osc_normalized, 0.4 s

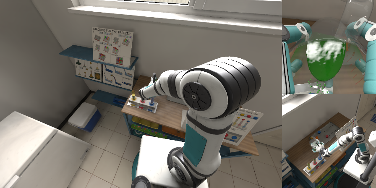R 573 141 244, 80 -36 -48, -59 -59 -54, 107, tips 0 -59 146, 55 -18 146, 36 48 147, -39 52 147, -58 -19 146. Base. Camera 16 200 819, 60 10 -79, 16 -99 0

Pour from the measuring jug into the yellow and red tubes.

[-0.030, 0.007, -0.039, -0.016, -0.043, 0.003, -0.17, 0.000, 0.000, 0.000, 0.000, -0.009, 0.003, 0.000, 0.000, 0.000, 0.000, 0.000, 0.000, 0.000, 0.000, 0.000, 0.000, 0.000, 0.000]
